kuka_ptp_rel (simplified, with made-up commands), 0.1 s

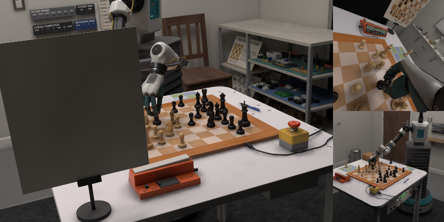R joints 17 41 87 3 -96 80, 425 -585 85, 0 0 -100, 4 -100 0, 14, tips 15 31 124, 24 59 126, 6 61 125, -9 40 58, -21 40 53. Torso joints 306. Base. Camera 1220 -1781 591, -50 80 -33, 86 51 -7

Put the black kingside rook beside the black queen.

GRIP(0.1)
SET_ring({ring_x -0.8, ring_y 1.5, ring_z -1.1})
